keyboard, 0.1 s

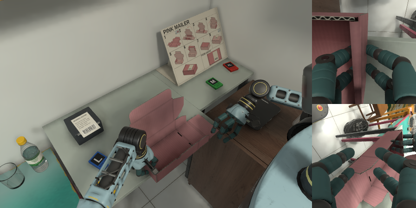R 240 694 498, -62 63 -47, -64 -75 -15, 30, tips 19 -22 131, 19 24 131, -19 24 131, -19 -24 131. L -45 761 402, 13 98 11, -77 17 -62, 3, tips 18 8 130, 19 -11 132, -19 -11 132, -19 8 131. Base. Camera 1639, -1 72 69, 100 1 0

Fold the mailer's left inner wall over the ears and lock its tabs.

R> d2 s2 q1 j1 x16 thumb 0 -3 0 index 0 -2 0 middle 0 -2 0 ring 0 2 0 L> x3
